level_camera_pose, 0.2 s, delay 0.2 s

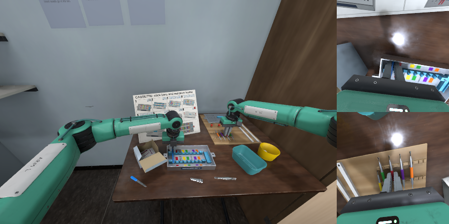R 382 496 566, 0 100 0, -100 0 -3, 7. L 24 507 438, 0 100 0, 100 0 2, 10. Base. Camera 1297, 0 50 86, 100 0 0
R596624392500600500400500497007 L506627359500600500600500502010 B500500500

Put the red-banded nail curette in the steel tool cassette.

R593617390500600500400500497000 L505618360500600500600500502010
